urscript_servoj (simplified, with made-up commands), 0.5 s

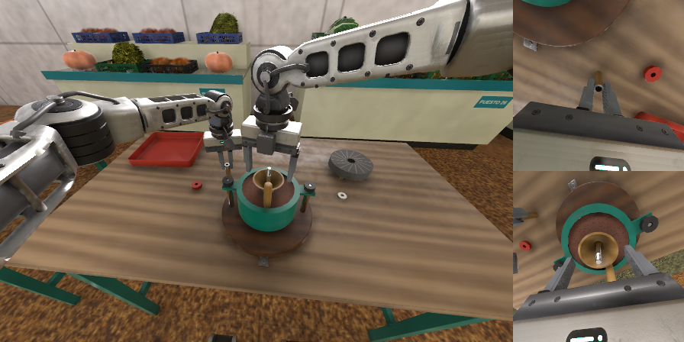R joints 118 11 -112 89 -62 76 85, 432 -6 170, 0 0 -100, -28 -96 0, 90. L joints 91 18 -101 56 -83 81 -130, 577 135 63, 0 0 -100, -21 98 0, 16. Torso joints 376. Base. Head 3 41. Camera 124 5 437, 75 5 -66, 6 -100 0
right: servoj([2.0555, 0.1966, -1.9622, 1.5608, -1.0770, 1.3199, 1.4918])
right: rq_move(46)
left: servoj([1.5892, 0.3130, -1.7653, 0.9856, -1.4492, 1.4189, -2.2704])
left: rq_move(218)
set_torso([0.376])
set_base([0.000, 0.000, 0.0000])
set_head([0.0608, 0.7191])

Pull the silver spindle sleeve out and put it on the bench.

right: servoj([2.0555, 0.1977, -1.9623, 1.5612, -1.0774, 1.3200, 1.4914])
left: servoj([1.5893, 0.3144, -1.7655, 0.9886, -1.4498, 1.4184, -2.2685])
left: rq_move(187)
